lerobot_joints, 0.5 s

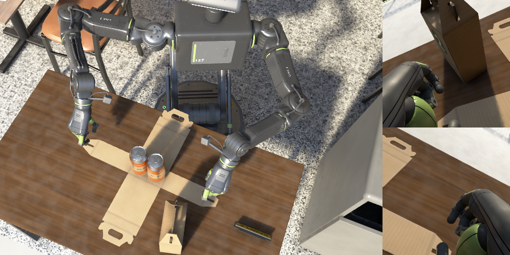R joints 68 107 -65 121 77 -56 55, 383 -469 102, 11 19 -97, 88 -48 0, 18, tips 16 24 109, 17 70 109, 6 44 72, -10 40 64, -21 39 58. L joints 85 13 -74 74 -115 64 -134, 599 -63 107, -6 -26 -96, -94 34 -4, 26, tips 16 -17 115, 16 -74 107, 6 -43 73, -10 -40 65, -21 -39 59. Torso joints 272. Base. Camera 1039 -216 1511, -43 8 -90, 7 100 5
{"right_j1.pos": 67.8, "right_j2.pos": 106.6, "right_j3.pos": -64.5, "right_j4.pos": 120.9, "right_j5.pos": 76.6, "right_j6.pos": -56.4, "right_j7.pos": 54.7, "right_grip.pos": 18, "right_thumb_x.pos": 16.0, "right_thumb_y.pos": 24.0, "right_thumb_z.pos": 109.0, "right_index_x.pos": 16.9, "right_index_y.pos": 69.7, "right_index_z.pos": 108.7, "right_middle_x.pos": 6.2, "right_middle_y.pos": 43.6, "right_middle_z.pos": 71.5, "right_ring_x.pos": -9.7, "right_ring_y.pos": 40.3, "right_ring_z.pos": 64.0, "right_little_x.pos": -21.4, "right_little_y.pos": 39.3, "right_little_z.pos": 57.9, "left_j1.pos": 84.6, "left_j2.pos": 13.4, "left_j3.pos": -73.8, "left_j4.pos": 74.4, "left_j5.pos": -114.6, "left_j6.pos": 63.9, "left_j7.pos": -133.8, "left_grip.pos": 28, "left_thumb_x.pos": 16.4, "left_thumb_y.pos": -17.4, "left_thumb_z.pos": 115.3, "left_index_x.pos": 16.4, "left_index_y.pos": -74.3, "left_index_z.pos": 107.0, "left_middle_x.pos": 6.1, "left_middle_y.pos": -43.4, "left_middle_z.pos": 73.2, "left_ring_x.pos": -9.8, "left_ring_y.pos": -39.9, "left_ring_z.pos": 65.3, "left_little_x.pos": -21.3, "left_little_y.pos": -39.0, "left_little_z.pos": 58.6, "t1.pos": 271.8, "forward.pos": 0.0, "left.pos": 0.0, "turn_left.pos": 0.0}

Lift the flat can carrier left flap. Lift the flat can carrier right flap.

{"right_j1.pos": 60.3, "right_j2.pos": 106.1, "right_j3.pos": -72.4, "right_j4.pos": 120.8, "right_j5.pos": 59.7, "right_j6.pos": -51.7, "right_j7.pos": 59.1, "right_grip.pos": 31, "right_thumb_x.pos": 15.9, "right_thumb_y.pos": 15.4, "right_thumb_z.pos": 106.7, "right_index_x.pos": 15.7, "right_index_y.pos": 78.3, "right_index_z.pos": 107.4, "right_middle_x.pos": 6.2, "right_middle_y.pos": 43.4, "right_middle_z.pos": 74.5, "right_ring_x.pos": -9.7, "right_ring_y.pos": 40.4, "right_ring_z.pos": 66.4, "right_little_x.pos": -21.3, "right_little_y.pos": 39.1, "right_little_z.pos": 59.8, "left_j1.pos": 81.4, "left_j2.pos": 12.4, "left_j3.pos": -80.8, "left_j4.pos": 67.0, "left_j5.pos": -117.2, "left_j6.pos": 59.9, "left_j7.pos": -149.7, "left_grip.pos": 31, "left_thumb_x.pos": 15.4, "left_thumb_y.pos": -15.6, "left_thumb_z.pos": 106.9, "left_index_x.pos": 15.6, "left_index_y.pos": -78.7, "left_index_z.pos": 107.5, "left_middle_x.pos": 6.1, "left_middle_y.pos": -43.4, "left_middle_z.pos": 74.2, "left_ring_x.pos": -9.8, "left_ring_y.pos": -39.9, "left_ring_z.pos": 66.2, "left_little_x.pos": -21.2, "left_little_y.pos": -39.4, "left_little_z.pos": 59.9, "t1.pos": 272.0, "forward.pos": 0.0, "left.pos": 0.0, "turn_left.pos": 0.0}
